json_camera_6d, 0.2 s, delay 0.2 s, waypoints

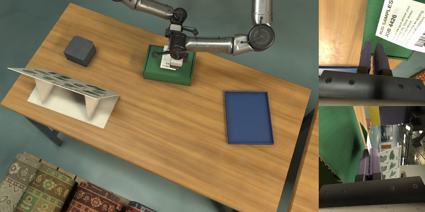R 63 -285 1558, -19 94 -28, -3 -29 -96, 0. L 81 -191 1488, 1 39 92, 19 -90 38, 9. Base. Camera 1449, -1 -39 -92
{"right": {"position": [0.063, -0.285, 1.558], "rotation": [0.981, 0.176, -0.080, -0.025, -0.291, -0.956], "gripper": 0.000}, "left": {"position": [0.081, -0.191, 1.488], "rotation": [-0.983, -0.167, 0.083, 0.186, -0.905, 0.383], "gripper": 0.009}, "base": [0.000, 0.000, 0.000]}

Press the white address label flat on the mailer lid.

{"right": {"position": [0.063, -0.272, 1.585], "rotation": [0.981, 0.177, -0.084, -0.028, -0.298, -0.954], "gripper": 0.000}, "left": {"position": [0.047, -0.198, 1.535], "rotation": [-0.982, -0.168, 0.084, 0.187, -0.905, 0.382], "gripper": 0.009}, "base": [0.000, 0.000, 0.000]}
